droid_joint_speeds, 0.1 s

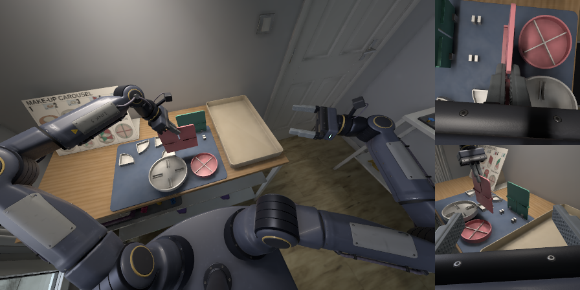R joints -55 -60 -67 101 4 71 98, 323 -406 324, 61 78 -13, 79 -61 6, 110. L joints 18 46 59 85 146 -66 -48, 502 16 213, 0 -47 -88, -100 1 -1, 5. Torso joints 484. Base. Camera 42 -24 689, 56 -18 -81, -30 -95 0

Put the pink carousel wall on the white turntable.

[0.00, 0.02, 0.02, -0.02, 0.01, 0.01, 0.02, 0.00, 0.82, -0.35, 0.58, 0.67, 0.07, 0.03, -0.01, 1.00, -0.011, 0.000, 0.000, 0.00]
